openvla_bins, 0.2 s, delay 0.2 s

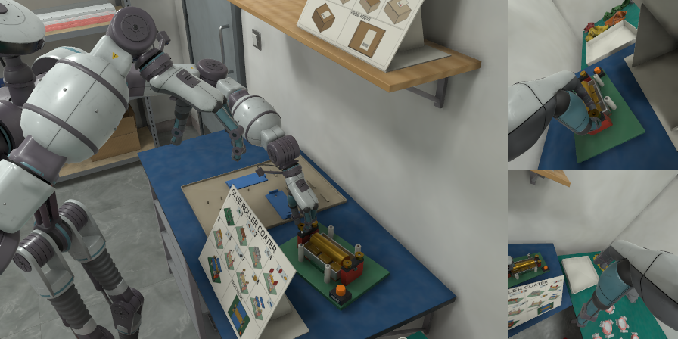R -97 -54 939, 6 83 56, 92 17 -34, 119, tips 21 -14 152, 30 130 154, 6 130 155. L 157 179 1507, 5 83 55, -60 -42 68, 8, tips 22 -37 154, 23 -77 155, 9 -55 79. Base. Camera 1118, -6 -83 -56

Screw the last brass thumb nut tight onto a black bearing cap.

128 128 128 128 128 128 255 128 128 128 128 128 128 128 128 128 127 128 129 128 128 128 0 128 128 128 128 128 128 128 128 128 128 128 128
